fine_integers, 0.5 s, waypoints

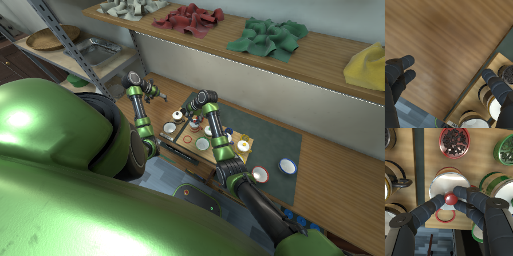R 496 246 958, 2 -3 -100, 20 -98 3, 11, tips 0 -14 146, 12 15 147, -12 14 147. L 502 531 989, 26 15 -95, 50 -87 0, 98, tips 0 58 146, 12 -57 147, -12 -57 147. Base. Camera 93 36 1630, 45 25 -86, 49 -87 0
49597,24596,95785,30927,3115,265,1109,0,-1388,14578,1152,1472,14702,-1151,1390,14659,50234,53095,98872,-29266,-7826,-4572,9787,0,5803,14595,1152,-5694,14700,-1151,-5694,14694,0,0,0

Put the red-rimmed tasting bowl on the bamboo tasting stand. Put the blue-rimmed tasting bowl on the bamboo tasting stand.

49615,24328,97419,30937,3118,247,4962,0,-3657,14575,1151,3593,14695,-1152,3607,14653,49408,47090,99976,-29380,-7472,-4945,9848,0,5831,14591,1152,-5731,14695,-1151,-5731,14689,-3,-8,2
